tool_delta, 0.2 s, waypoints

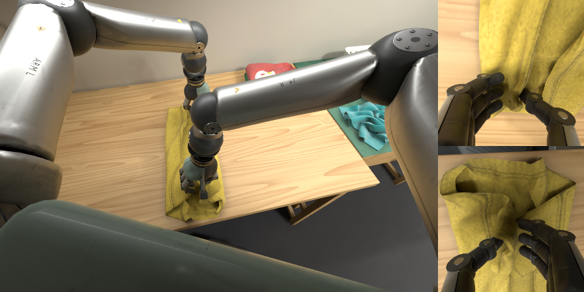R -67 560 234, -17 99 -4, -97 -17 -20, 21, tips 0 -20 145, 23 19 146, 0 19 146, -23 19 147. L -83 563 550, -3 100 6, -98 -2 -20, 21, tips 0 20 145, 23 -18 146, 0 -18 147, -23 -19 147. Base. Head 14 56. Camera 594, 0 83 56, 100 0 0

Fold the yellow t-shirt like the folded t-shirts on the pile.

R500506501500500500501t500499500i500501500m500501500r500501500 L500507499498500500501t500501500i500499500m500499500r500499500 B500500500 E500500
